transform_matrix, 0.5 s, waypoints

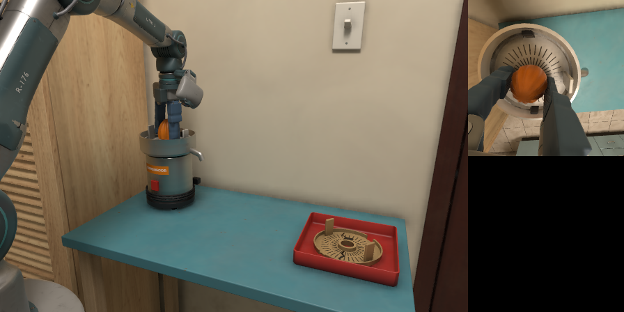R 647 -31 214, 1 0 -100, -50 -87 0, 55. Camera -249 -461 439, 92 26 -28, 27 -96 0
matrix: 0.868 -0.496 0.010 0.647 -0.496 -0.868 -0.002 -0.031 0.009 -0.003 -1.000 0.214; gripper: 0.055

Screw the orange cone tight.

matrix: -0.017 -1.000 0.006 0.634 -1.000 0.017 -0.002 -0.007 0.002 -0.006 -1.000 0.214; gripper: 0.046
